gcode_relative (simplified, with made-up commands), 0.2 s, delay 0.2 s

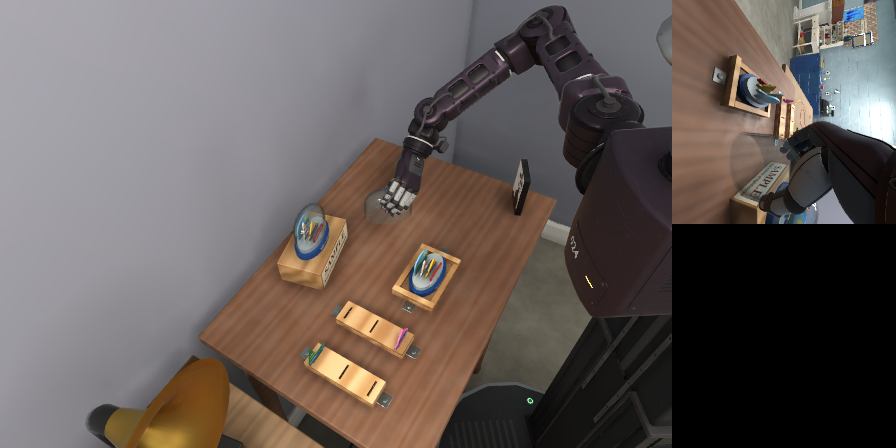R 367 -336 123, 64 4 -77, -8 100 -1, 53, tips 13 6 105, 17 72 106, 3 71 105, -11 67 102, -23 68 92. Base. Camera 429 400 901, 6 -66 -75, -100 1 -9

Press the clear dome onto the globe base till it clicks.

G91 G1 X-17.8 Y31.6 Z5.5 A-0.2 B0.0 C13.6 S38.2
